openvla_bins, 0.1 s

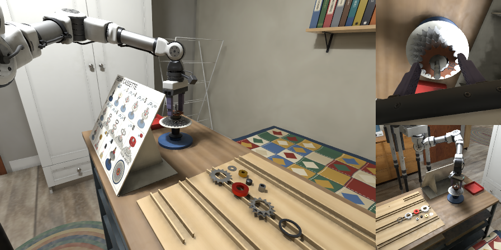R -49 -59 761, -3 93 37, -48 31 -82, 68. Base. Camera 377, 3 -93 -38

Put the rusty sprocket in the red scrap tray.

128 127 128 128 128 128 134 128 128 128
